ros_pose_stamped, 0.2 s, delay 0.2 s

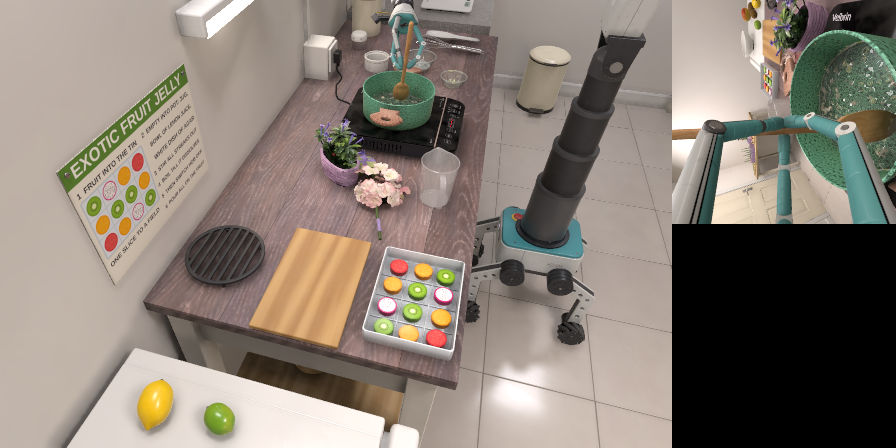R 573 196 209, -18 90 -40, -43 -44 -79, 5, tips 0 -6 198, 5 2 199, -14 8 199. Base. Camera 413 1464 808, 20 -69 -69, -96 -27 0
pose: {position: {x: 0.5735, y: 0.1963, z: 0.2087}, orientation: {x: -0.825, y: 0.141, z: 0.194, w: 0.512}}
gripper: {position: 0.0053}
thumb: {thumb_x: 0.0000, thumb_y: -0.0056, thumb_z: 0.1979}
index: {index_x: 0.0049, index_y: 0.0022, index_z: 0.1993}
middle: {middle_x: -0.0138, middle_y: 0.0084, middle_z: 0.1994}
base: {forward: 0.0000, left: 0.0000, turn_left: 0.000}

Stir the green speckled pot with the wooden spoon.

pose: {position: {x: 0.6227, y: 0.2585, z: 0.2089}, orientation: {x: -0.826, y: 0.141, z: 0.193, w: 0.511}}
gripper: {position: 0.0000}
thumb: {thumb_x: -0.0010, thumb_y: 0.0022, thumb_z: 0.1951}
index: {index_x: -0.0050, index_y: 0.0010, index_z: 0.1955}
middle: {middle_x: 0.0025, middle_y: -0.0031, middle_z: 0.1924}
base: {forward: 0.0000, left: 0.0001, turn_left: 0.000}
